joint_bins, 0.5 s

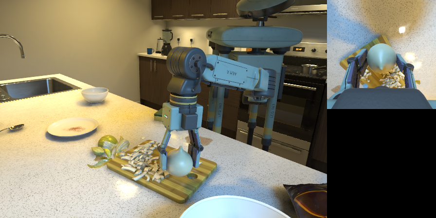R joints 12 109 90 40 79 100 102, 801 -375 90, 7 -4 -100, 42 -91 7, 71. Torso joints 608. Camera 1327 -395 411, -94 -3 -33, -4 100 1

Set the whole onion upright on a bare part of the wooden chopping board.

117 119 128 150 129 116 117 142 128
